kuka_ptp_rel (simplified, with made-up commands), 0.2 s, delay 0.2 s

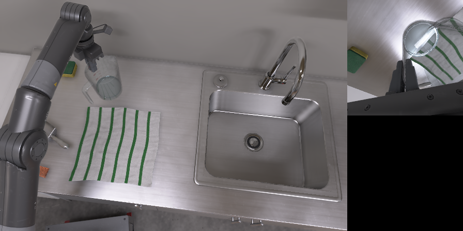R joints 18 48 -7 40 5 100 23, 714 -240 169, -14 5 -99, -70 -71 6, 5. Camera 118 -463 995, 41 -6 -91, -12 -99 1

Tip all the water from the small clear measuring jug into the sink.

PTP_REL {A1 2.92, A2 -3.01, A3 -0.13, A4 5.44, A5 -1.53, A6 -2.72, A7 -7.36}
GRIP(0.0)
